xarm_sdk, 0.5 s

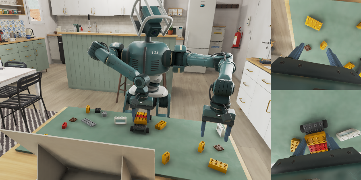R 453 40 64, 1 0 -100, 4 -100 0, 62. L 581 366 107, -1 1 -100, -15 -99 -1, 77. Base. Camera 1256 180 546, -91 -19 -36, -21 98 1
right.set_servo_cartesian([452.6, 40.3, 64.5, 180.0, -0.7, 2.4])
right.set_gripper_position(483)
left.set_servo_cartesian([581.2, 365.9, 107.5, -179.4, 0.7, -8.8])
left.set_gripper_position(598)
base.move(0.0, 0.0, 0.0)

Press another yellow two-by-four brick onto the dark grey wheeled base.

right.set_servo_cartesian([452.0, 40.2, 58.2, 180.0, -0.8, 1.9])
right.set_gripper_position(400)
left.set_servo_cartesian([581.3, 365.9, 107.3, -179.4, 0.7, -8.8])
base.move(0.0, -0.1, 0.0)
